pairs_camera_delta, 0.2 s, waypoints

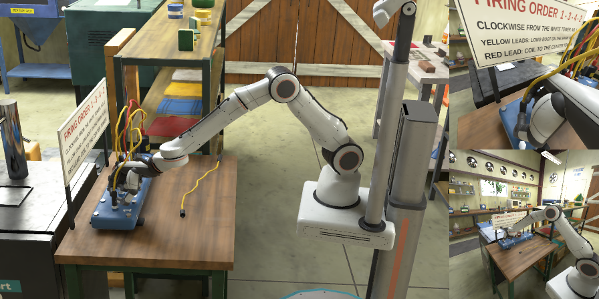R -381 176 1737, -48 87 11, -59 -42 69, 16, tips 26 40 154, 24 92 156, 9 63 94, -14 61 83, -32 58 74. Base. Camera 1007, 2 -90 -43

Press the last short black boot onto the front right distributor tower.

position x=+15 y=-12 z=+3 rotation rx=+0.5 ry=-0.1 rz=-0.1 grip=+2 thumb thumb_x=+0 thumb_y=-1 thumb_z=+0 index index_x=-1 index_y=+1 index_z=+1 middle middle_x=-1 middle_y=+0 middle_z=+8 ring ring_x=+0 ring_y=-5 ring_z=+6 little little_x=+1 little_y=-2 little_z=+6 | base forward=+1 left=+0 turn_left=+0.0
